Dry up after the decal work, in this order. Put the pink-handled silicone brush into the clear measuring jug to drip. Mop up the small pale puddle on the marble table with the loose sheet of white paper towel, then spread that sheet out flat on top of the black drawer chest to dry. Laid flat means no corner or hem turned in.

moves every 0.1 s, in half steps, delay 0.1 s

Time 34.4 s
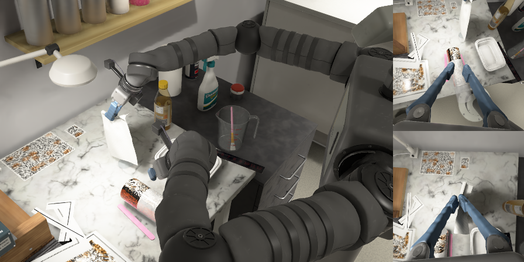C541 R442702496455587521542500591001e547636516 L486693428468579553586500552022e506615314

hold
hold
hold
hold
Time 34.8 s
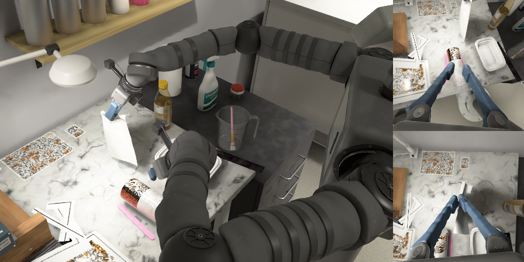C541 R442702496455587521542500591001e547636516 L486693428468579553586500552022e506615314

hold
hold
hold
hold
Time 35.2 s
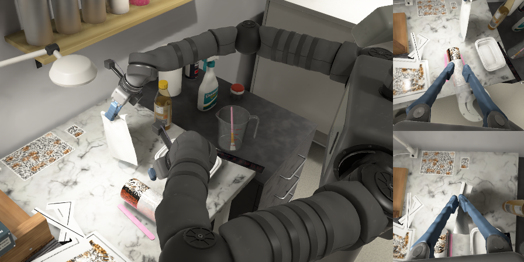C541 R442702496455587521542500591001e547636516 L486693428468579553586500552022e506615314

hold
hold
hold
hold
